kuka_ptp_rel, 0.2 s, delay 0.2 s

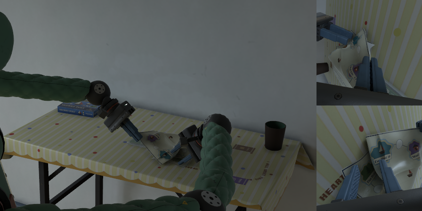R joints 71 -19 -78 50 -76 68 -154, 709 538 30, -38 60 -71, -38 60 71, 36. L joints 108 103 -118 109 124 -45 32, 597 645 65, 54 -55 -64, -45 45 -77, 2. Torso joints 564. Camera 154 -951 839, 29 88 -37, 95 -30 1

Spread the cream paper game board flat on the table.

R: PTP_REL {A1 -0.01, A2 -0.02, A3 0.01, A4 -0.07, A5 0.02, A6 0.02, A7 -0.05}
R: GRIP(37.0)
L: PTP_REL {A1 -0.35, A2 3.13, A3 2.39, A4 -0.35, A5 0.70, A6 -3.75, A7 -1.81}
L: GRIP(2.8)
